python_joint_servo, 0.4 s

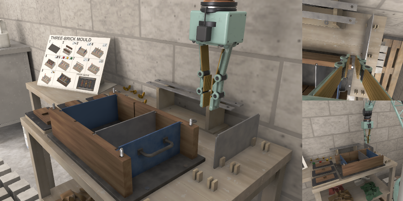R joints 18 39 96 0 47 -12, 790 -244 180, -2 1 -100, -10 -99 -1, 19. Torso joints 159. Base. Camera 164 -610 448, 68 65 -35, 69 -73 -2
arm.servo_j([0.312, 0.673, 1.676, 0.008, 0.817, -0.214])
arm.gripper.move(0.019)
torso.move(0.159)
base.move(0.000, 0.000, 0.000)

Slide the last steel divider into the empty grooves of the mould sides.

arm.servo_j([0.357, 0.776, 1.499, -0.004, 0.871, -0.250])
